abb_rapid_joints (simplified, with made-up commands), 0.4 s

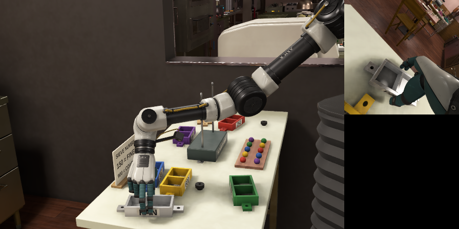R joints 37 26 49 56 -76 -75, 535 -382 793, 0 0 -100, 60 80 0, 84, tips 15 -3 124, 24 94 126, 6 98 125, -10 40 66, -21 39 60. Torso joints 394. Base. Camera 981 518 1375, -49 -82 -31, -85 52 -5
MoveAbsJ [36.9,26.0,49.0,56.0,-76.4,-74.7], v10, fine, tool0;
g_MoveTo 83.8;
Set_thumb [15.2,-2.7,124.2];
Set_index [23.7,93.9,125.5];
Set_middle [5.8,98.3,125.3];
Set_ring [-10.2,39.9,66.4];
Set_little [-21.3,39.2,59.6];
Set_torso [394.4];
Set_base [0.0,0.0,0.0];

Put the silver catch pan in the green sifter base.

MoveAbsJ [37.0,25.8,48.1,56.0,-75.8,-75.3], v20, fine, tool0;
g_MoveTo 68.7;
Set_thumb [15.2,5.6,124.1];
Set_index [23.8,87.9,125.5];
Set_middle [6.0,90.4,125.3];
Set_ring [-10.3,40.0,66.3];
Set_little [-20.7,38.8,60.1];
Set_base [-0.1,-0.1,0.0];
